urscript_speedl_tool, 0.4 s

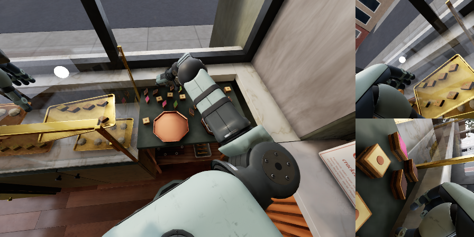R -94 578 604, 0 92 40, -100 -1 2, 21, tips 13 16 104, 13 63 105, 5 37 63, -9 34 56. L -352 222 208, 0 100 0, 50 0 -87, 81, tips 13 10 103, 18 -89 104, 3 -89 105, -11 -90 102. Base. Head -30 58. Camera 615, 0 85 53, 100 0 0

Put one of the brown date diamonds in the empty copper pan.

speedl(in_tool([-0.002, 0.006, -0.017, 0.02, 0.03, 0.05]), a=5) # right
rq_move(189) # right
set_thumb([0.000, 0.000, 0.000]) # right
set_index([0.000, 0.000, 0.000]) # right
set_middle([0.000, 0.000, 0.000]) # right
set_ring([0.000, 0.000, 0.000]) # right
speedl(in_tool([0.000, 0.000, 0.000, 0.00, 0.00, 0.00]), a=5) # left
rq_move(0) # left
set_thumb([0.000, 0.000, 0.000]) # left
set_index([0.000, 0.000, 0.000]) # left
set_middle([0.000, 0.000, 0.000]) # left
set_ring([0.000, 0.000, 0.000]) # left
set_base([0.000, 0.000, 0.000])
set_head([0.00, 0.00])
